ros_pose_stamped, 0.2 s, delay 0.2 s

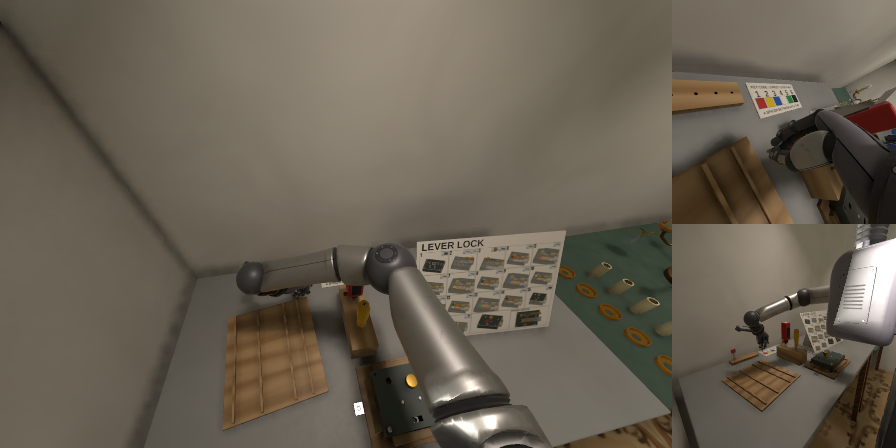R 491 32 919, 1 1 -100, 41 -91 0, 2, tips 12 33 104, 19 47 105, 5 48 105, -8 35 51. Base. Camera 133 -15 1514, 72 -13 -68, -17 -98 0
pose: {position: {x: 0.4911, y: 0.0321, z: 0.9188}, orientation: {x: -0.977, y: -0.212, z: -0.004, w: 0.003}}
gripper: {position: 0.0021}
thumb: {thumb_x: 0.0120, thumb_y: 0.0327, thumb_z: 0.1039}
index: {index_x: 0.0194, index_y: 0.0465, index_z: 0.1050}
middle: {middle_x: 0.0050, middle_y: 0.0483, middle_z: 0.1047}
ring: {ring_x: -0.0084, ring_y: 0.0350, ring_z: 0.0511}
base: {forward: 0.0000, left: 0.0000, turn_left: 0.000}

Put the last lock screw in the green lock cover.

pose: {position: {x: 0.4358, y: 0.0046, z: 0.9279}, orientation: {x: -0.996, y: 0.087, z: 0.001, w: 0.001}}
gripper: {position: 0.0005}
thumb: {thumb_x: 0.0119, thumb_y: 0.0352, thumb_z: 0.1032}
index: {index_x: 0.0191, index_y: 0.0453, index_z: 0.1046}
middle: {middle_x: 0.0050, middle_y: 0.0470, middle_z: 0.1042}
ring: {ring_x: -0.0083, ring_y: 0.0350, ring_z: 0.0514}
base: {forward: 0.0001, left: 0.0000, turn_left: 0.000}
